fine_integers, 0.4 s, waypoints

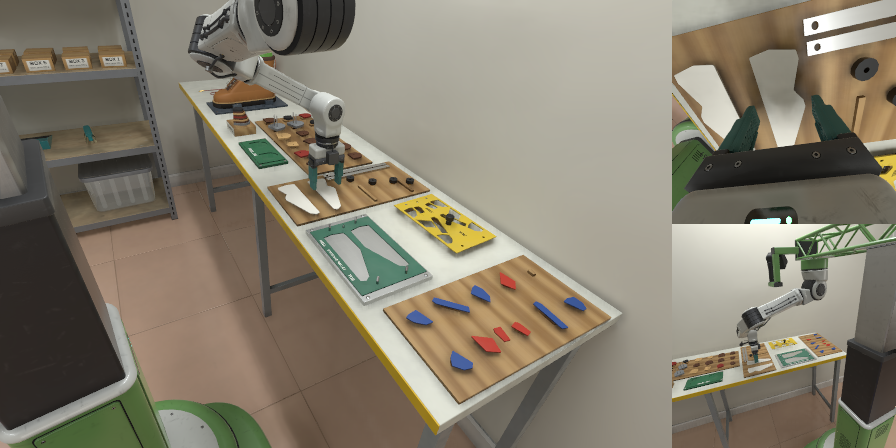R 608 331 895, 0 0 -100, 99 -12 0, 74. Base. Camera 20 -512 1450, 50 66 -57, 82 -57 5
60759,33078,89497,23448,20869,24,7400,0,0,0

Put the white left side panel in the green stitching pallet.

60887,33261,87847,23363,20985,-89,7400,0,1,-2
